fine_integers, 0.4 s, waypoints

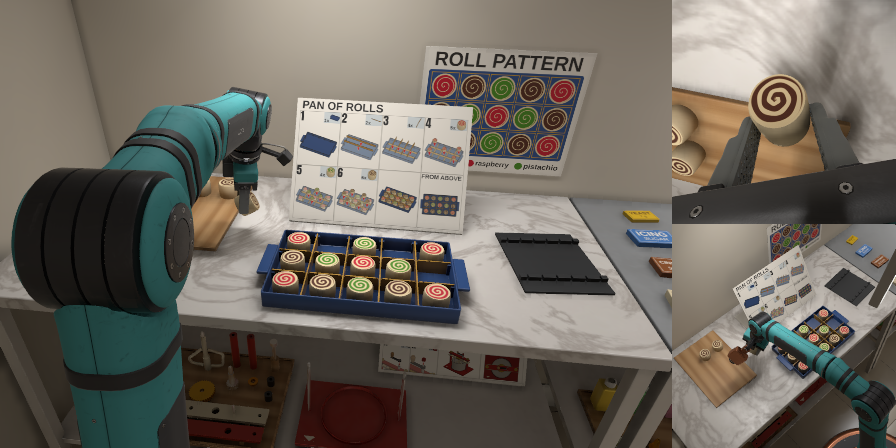R 763 51 93, 18 15 -97, -94 -27 -22, 45. Base. Camera -149 -205 599, 85 4 -52, 6 -100 2
76313,5084,9279,-23331,17305,-814,4496,0,0,0

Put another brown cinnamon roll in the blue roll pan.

75386,4693,9369,-26018,15909,-4440,4405,2,-12,-1
